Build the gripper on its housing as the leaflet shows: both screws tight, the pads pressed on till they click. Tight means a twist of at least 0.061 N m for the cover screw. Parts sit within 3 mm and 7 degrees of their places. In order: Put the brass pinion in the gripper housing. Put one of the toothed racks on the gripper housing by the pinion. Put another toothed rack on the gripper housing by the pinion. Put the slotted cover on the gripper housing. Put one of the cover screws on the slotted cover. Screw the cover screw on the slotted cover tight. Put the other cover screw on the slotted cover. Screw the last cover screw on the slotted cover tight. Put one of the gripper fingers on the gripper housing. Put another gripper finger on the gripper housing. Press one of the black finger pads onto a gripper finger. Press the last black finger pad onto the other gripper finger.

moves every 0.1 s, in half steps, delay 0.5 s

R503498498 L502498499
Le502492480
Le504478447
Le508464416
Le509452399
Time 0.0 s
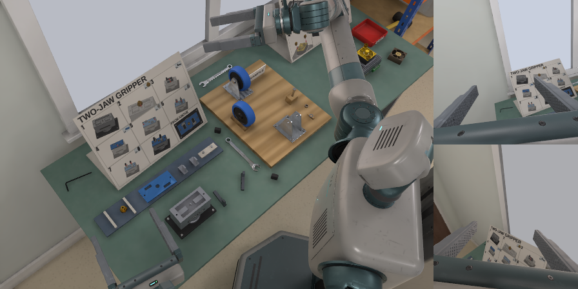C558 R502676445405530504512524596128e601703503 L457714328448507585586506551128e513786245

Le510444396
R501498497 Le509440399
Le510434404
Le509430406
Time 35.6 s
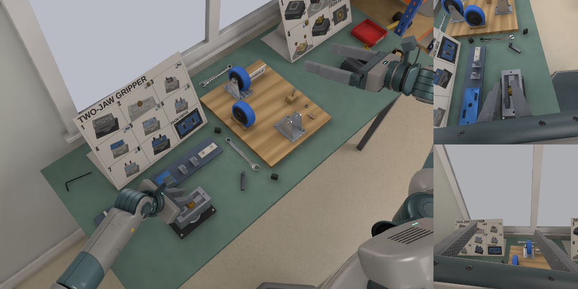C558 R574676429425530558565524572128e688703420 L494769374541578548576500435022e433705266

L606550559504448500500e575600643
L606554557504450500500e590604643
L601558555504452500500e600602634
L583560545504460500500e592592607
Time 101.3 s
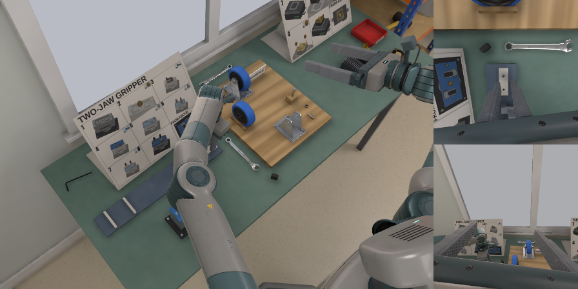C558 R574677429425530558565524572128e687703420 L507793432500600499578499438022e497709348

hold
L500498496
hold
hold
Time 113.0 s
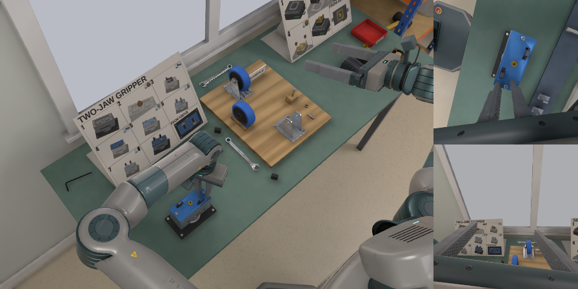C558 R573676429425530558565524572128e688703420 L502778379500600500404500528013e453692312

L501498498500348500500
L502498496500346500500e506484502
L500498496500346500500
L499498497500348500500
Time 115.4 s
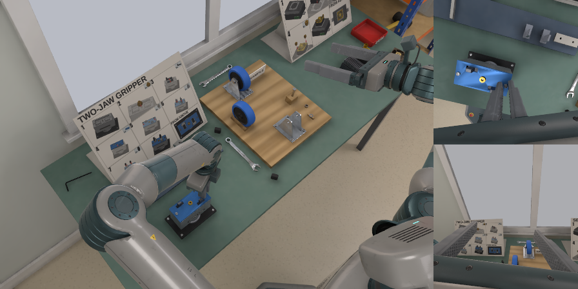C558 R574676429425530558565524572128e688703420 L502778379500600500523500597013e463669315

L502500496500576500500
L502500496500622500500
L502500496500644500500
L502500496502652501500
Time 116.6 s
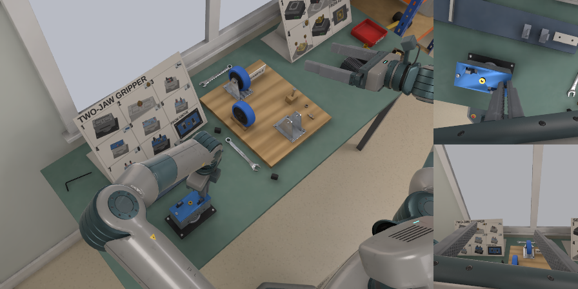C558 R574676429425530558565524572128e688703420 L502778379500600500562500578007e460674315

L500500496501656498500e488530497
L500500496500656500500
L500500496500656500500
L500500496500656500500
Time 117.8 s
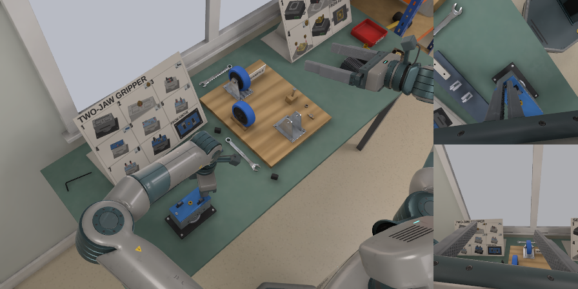C558 R574676429425530558565524572128e688703420 L503778379500600500500500400007e454687312

L500500496500656500500
L500500496500656500500
L500500496500650500500
L500500496500614500500e499512502
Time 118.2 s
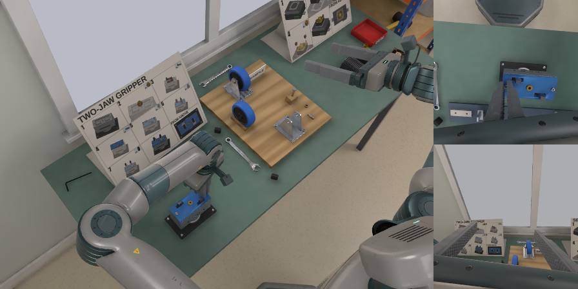C558 R574676429425530558565524572128e688703420 L503778379500600500427500432007e454690312

L500500496500570500500
hold
hold
hold
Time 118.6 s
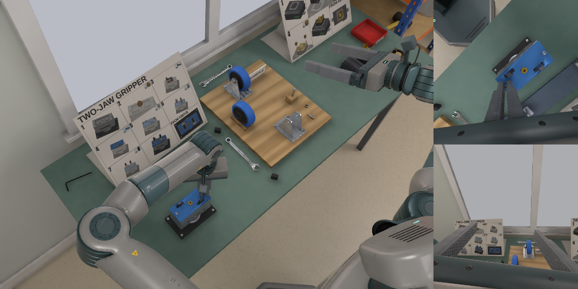C558 R574676429425530558565524572128e688703420 L502778379500600500400500508007e453692312

hold
L502500496500454500515
L502500496500408500506
L501498498500368500500e505488504
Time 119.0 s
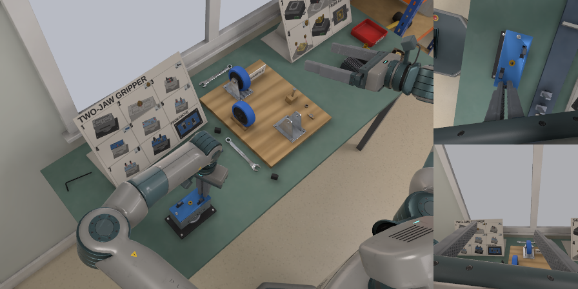C558 R574676429425530558565524572128e688703420 L502778379500600500411500546007e453693312

L501496498500352500500
L501496498500346500500
L501498498500346500500e504486502
L499498497500344500500
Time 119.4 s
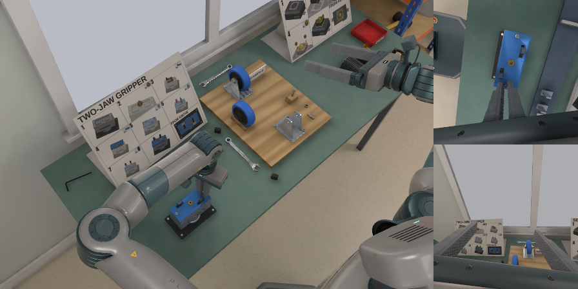C558 R574676429425530558565524572128e688703420 L502779378500600500408500538022e453693312

L499498497500344500500e506482502
L499498497500344500500
L501498498500344500500
L501498498500344500500e508482506
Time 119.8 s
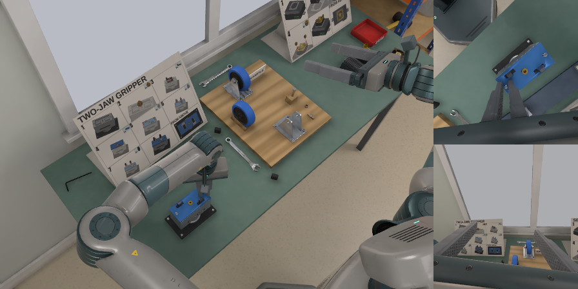C558 R574676429425530558565524572128e688702419 L503779378500600500407500464013e453690312

L501498498500344500500
L499498497500344500500
L499498497500346500500e507478503
L499498497500346500500
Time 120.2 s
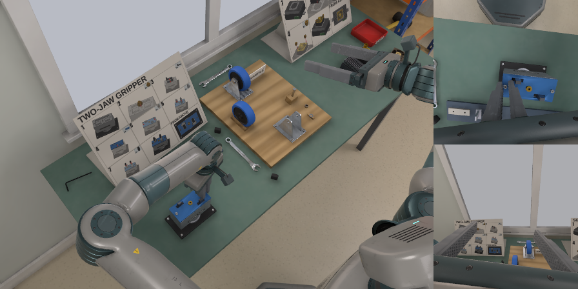C558 R574676429425530558565524572128e688703420 L502779378500600500463500407013e454687313

L501498498500344500500
L501498498500344500500e511476505
L502498496500344500500
L499498497500344500500
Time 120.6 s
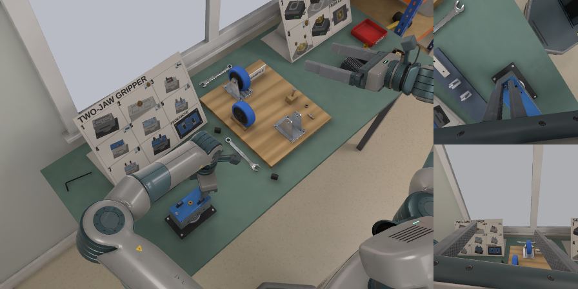C558 R574676429425530558565524572128e688703420 L503779379500600500543500410013e455684313

L499498497500344500500
L499498497500344500500e517468507
L500498496500344500500
L501496498500344500500
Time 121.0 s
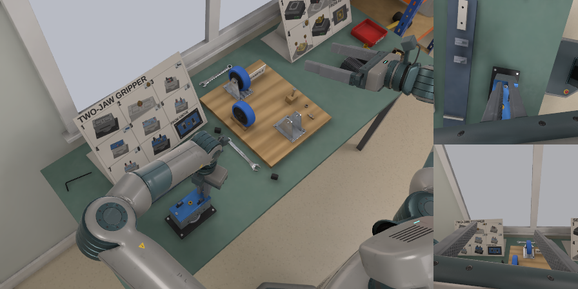C558 R574676429425530558565524572128e688703420 L503779379500600500595500470013e457680314

L502498496500344500500
L499498497499346502500
L499498497500346500500e527466513
L499498497498344499500
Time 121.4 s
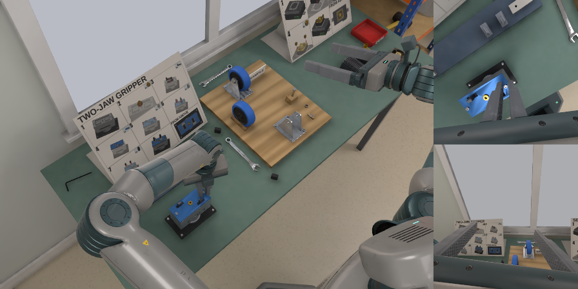C558 R574676429425530558565524572128e688703420 L502779379501600500587500550013e459676314

L501498498500352500500
L501498498500390500500
L499498497500442500487
L499498497500516500500
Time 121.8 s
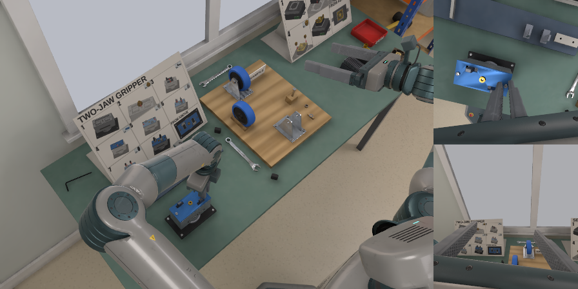C558 R574676429425530558565524572128e688703420 L503779378500600500523500597013e462671315

L499498497500580500500
L500498496500624500500
L500498496500646500500
L500498496500652500500e478538495
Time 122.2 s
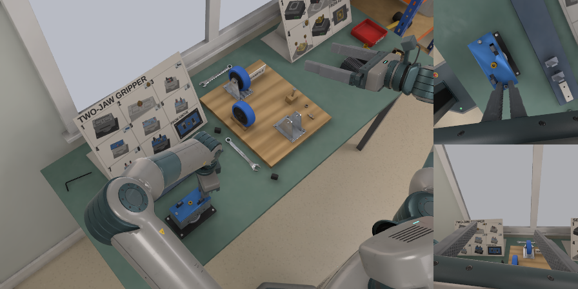C558 R574676429425530558565524572128e688703420 L503779379500600500453500588013e466666316

L500498496500654500500
L500498496500654500500
L500498496500656500500
L500498496501656498500
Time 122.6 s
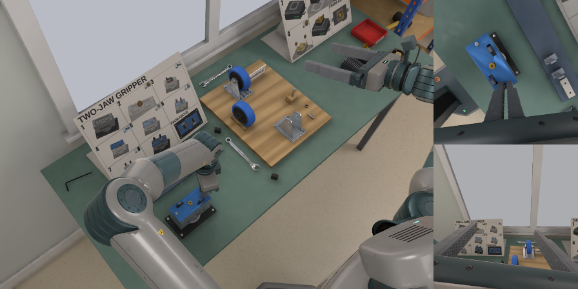C558 R574676429425530558565524572128e688703420 L503779379500600500488500599008e463670315

L500498496501656498500e484532496
L500498496501656498500
L500498496501656498500
L502498496500656500500
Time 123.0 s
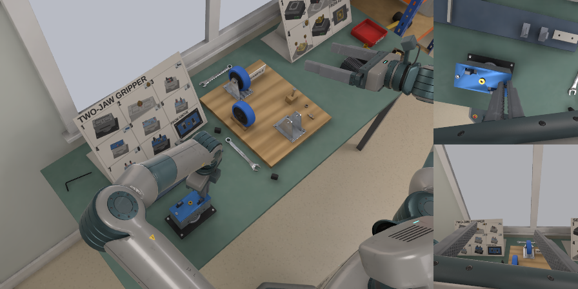C558 R574676429425530558565524572128e688703420 L503779379500600500564500577008e459675314

L502498496500656500500e490528498
L502498496501656498500
L502498496501656498500
L502498496501654498500e491526496
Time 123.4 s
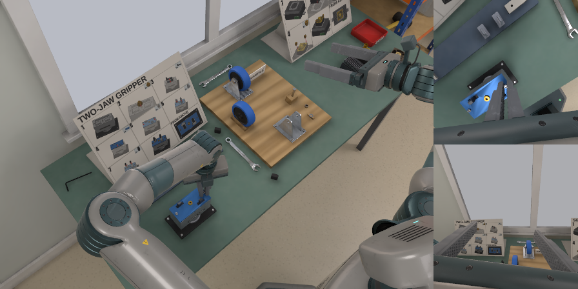C558 R574676429425530558565524572128e688702420 L502779379500600500600500505008e457680313

L502498496501654498500
L502498496500656500500
L502498496500656500500e496520500
L502498496500656500500
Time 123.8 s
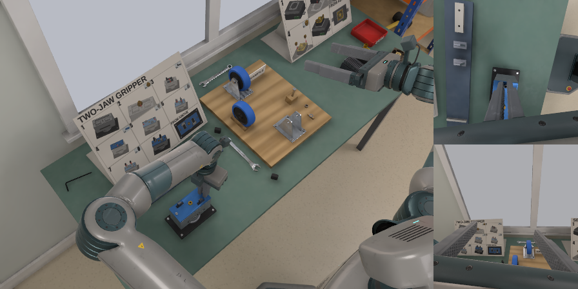C558 R573676429425530558565524572128e688702420 L502779379500600500571500430008e455684313

L502498496500656500500
L500498496500656500500e497518501
L500498496501656498500
L500498496501656498500
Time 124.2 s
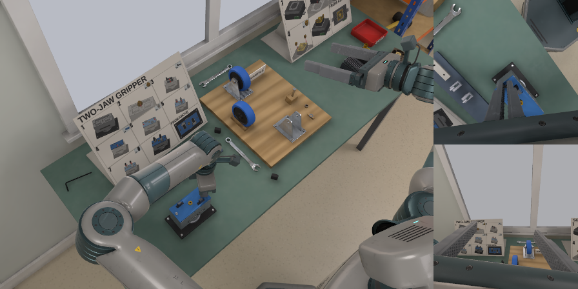C558 R574676429425530558565524572128e688703420 L502779379500600500498500400008e454687312

L500498496500656500500e497518501
L500498496500656500500
L500498496500648500500
L500498496500610500500
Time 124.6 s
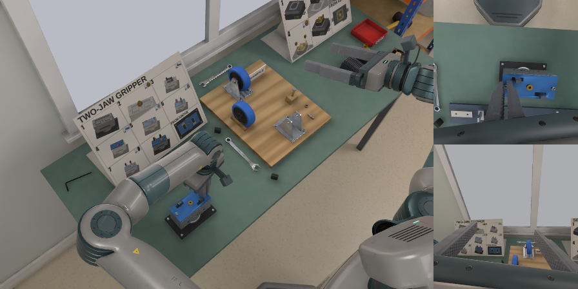C558 R574676429425530558565524572128e688703420 L502779379500600500425500434008e454690312

hold
L500496496500528500500
hold
hold
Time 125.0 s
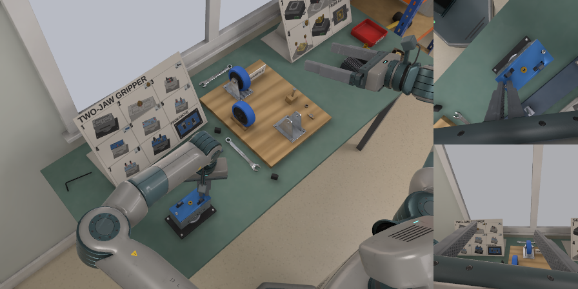C558 R574676429425530558565524572128e688702420 L502779379500600500401500510008e453693312

hold
L500496496500454500514e505490504
L500496496500408500505
L500496496500368500500
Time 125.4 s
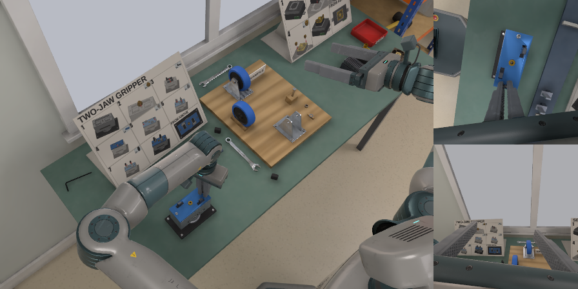C558 R574676429425530558565524572128e688702420 L502779379500600500411500546008e453694312

L501498498500352500500e507484505
L501500498500346500500
L501500498498346499500
L501498498498346499500
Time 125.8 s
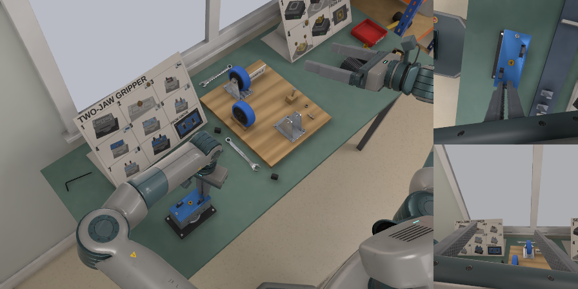C558 R574676429425530558565524572128e688702420 L502779379500600500408500538019e453693312

L501498498500346500500e507484505
L499498497500344500500
L499498497500344500500
L500498496500344500500e506482502
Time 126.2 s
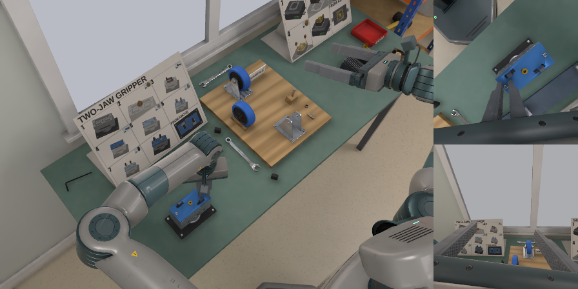C558 R574676429425530558565524572128e688703420 L502779379500600500407500464013e453690312

L501498498500344500500
L501498498500344500500
L501498498500344500500e510478506
L500498496500344500500
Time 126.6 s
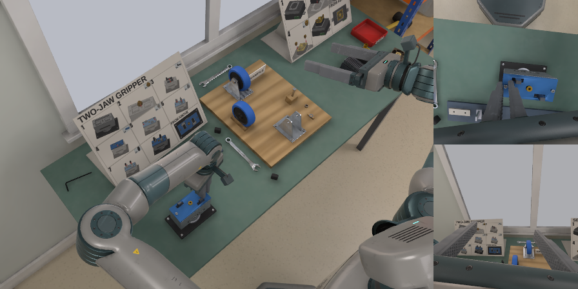C558 R574676429425530558565524572128e688703420 L502779379500600500463500407013e454688312

L500498496500344500500
L499496497500344500500e511474505
L499498497500344500500
L501498498500344500500
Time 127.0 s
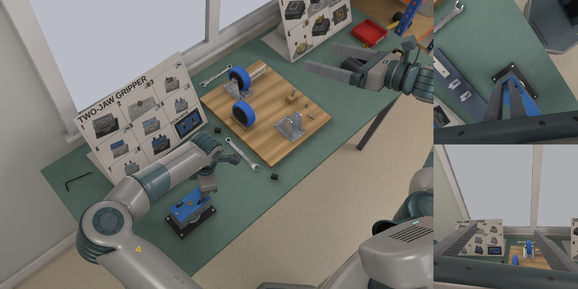C558 R574676429425530558565524572128e688703420 L503779379500600500543500410013e455685313

L501498498500346500500
L501498498500346500500e516472509
L499498497500344500500
L499498497500344500500
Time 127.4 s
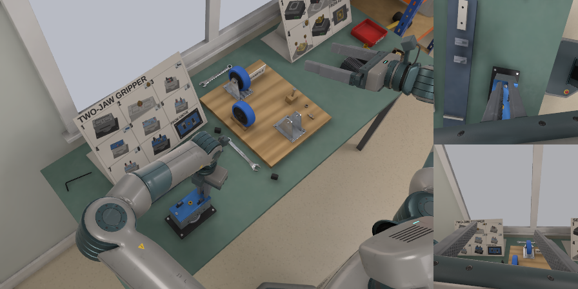C558 R574676429425530558565524572128e688703420 L502779379500600500595500470013e457681313

L499498497500344500500
L502498496500344500500e524466510
L499498497500344500500
L499498497500344500500
